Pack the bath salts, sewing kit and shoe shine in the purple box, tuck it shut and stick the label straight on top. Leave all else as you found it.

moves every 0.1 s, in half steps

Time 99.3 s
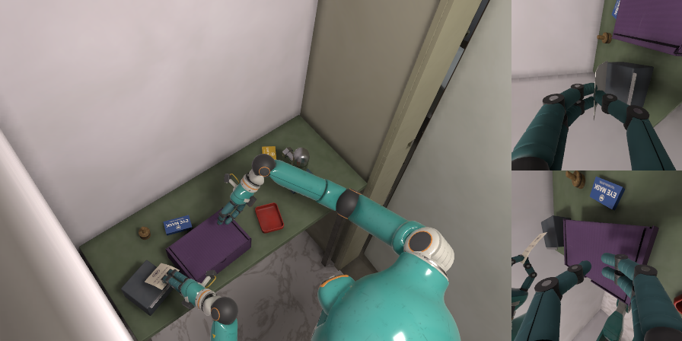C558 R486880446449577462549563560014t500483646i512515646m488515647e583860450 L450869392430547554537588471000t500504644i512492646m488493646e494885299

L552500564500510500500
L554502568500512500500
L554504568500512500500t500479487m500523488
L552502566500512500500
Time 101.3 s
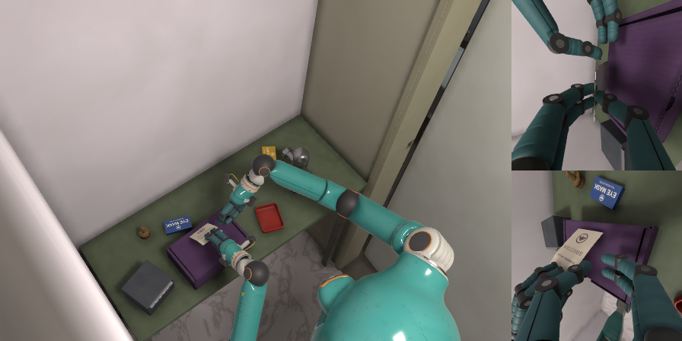C558 R486880446449577462549563560014t500483646i512515646m488515647e583861450 L477875426443547567530588464000t500504644i512493646m488493646e501887324

R494508494 L510534490
R494506494 L512530488498500498500
R494506494 L512530488494500496500
R494504494 L510528488492500494500
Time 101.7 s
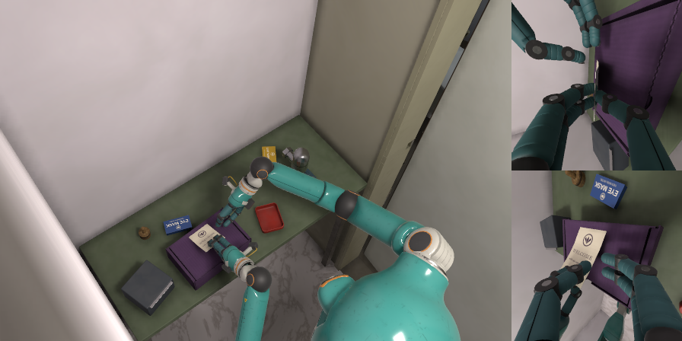C558 R485882444449577461550563560014t500483646i512515646m488515647e582861449 L480882423443549566532587463000t500504644i512493646m488493646e504890320

R496504494 L508524490492500492500
R496504496 L506518494492500492500
R496504496 L504518496492498492500e496496506
R496504496 L502518498492500492500t500480489
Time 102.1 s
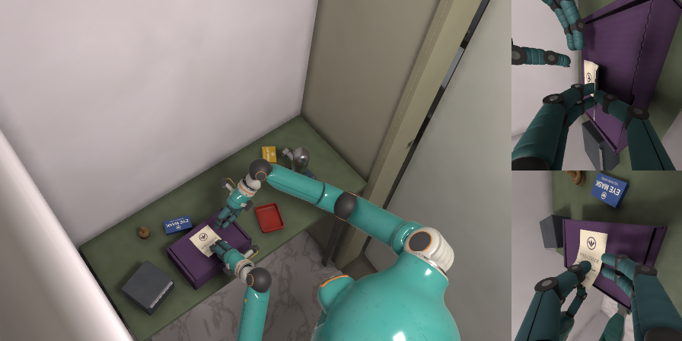C558 R484883443449577461550563560014t500483646i512515646m488515647e582861448 L481886422446555563536583458000t500504644i512493646m488493646e504890320

R498504498498502500500 L502518498490500492500
R498504498 L502516498492500492500
R498502498500500500500 L502514498494500492500
R496502496 L500512498494500494500
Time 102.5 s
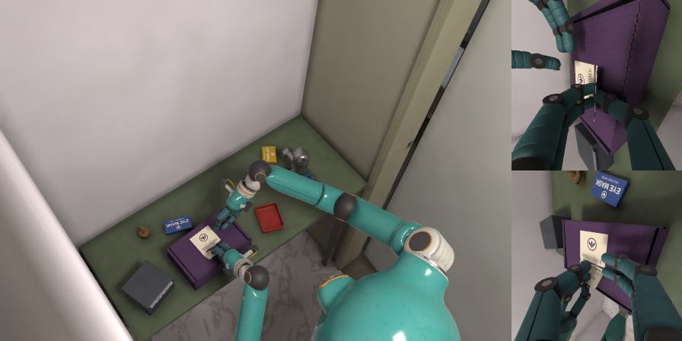C558 R483883443449576461550563559014t500483646i512515646m488515647e581862447 L482890421449563559541578453000t500504644i512493646m488493646e504890321

L498510500
hold
hold
L498506500
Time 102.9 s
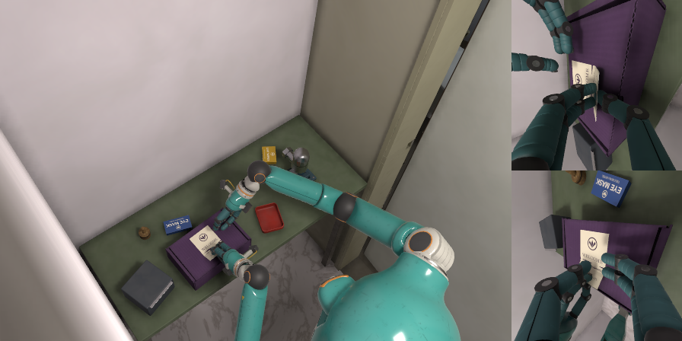C558 R483884442449577461550563559014t500483646i512515646m488515647e581862447 L482890421450564558542577452000t500505645i512493646m488493646e504890321

hold
hold
R484502487
R467504471 Lm500524486
